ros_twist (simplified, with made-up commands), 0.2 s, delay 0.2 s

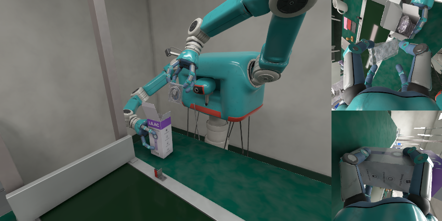R 442 40 82, -27 94 -21, 64 34 69, 91, tips 0 -52 124, 52 0 124, 0 52 123, -53 0 123. L 386 124 307, 57 4 -82, -13 -98 -14, 72, tips 0 43 123, 43 0 123, 0 -42 123, -42 0 123. Base. Camera 769 593 435, -53 -78 -35, -81 58 -7

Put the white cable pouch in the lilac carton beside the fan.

right_twist: {linear: {x: -0.033, y: 0.098, z: -0.010}, angular: {x: 0.00, y: 0.00, z: -0.14}}
right_gripper: {position: 0.076}
right_thumb: {thumb_x: 0.000, thumb_y: 0.000, thumb_z: 0.000}
right_index: {index_x: 0.000, index_y: 0.000, index_z: 0.000}
right_middle: {middle_x: 0.000, middle_y: 0.000, middle_z: 0.000}
right_ring: {ring_x: 0.000, ring_y: 0.000, ring_z: 0.000}
left_twist: {linear: {x: -0.012, y: -0.036, z: -0.042}, angular: {x: 0.73, y: -0.51, z: -0.42}}
left_gripper: {position: 0.057}
left_thumb: {thumb_x: 0.000, thumb_y: 0.000, thumb_z: 0.000}
left_index: {index_x: 0.000, index_y: 0.000, index_z: 0.000}
left_middle: {middle_x: 0.000, middle_y: 0.000, middle_z: 0.000}
left_ring: {ring_x: 0.000, ring_y: 0.000, ring_z: 0.000}
cmd_vel: {linear: {x: 0.000, y: 0.000}, angular: {z: 0.00}}
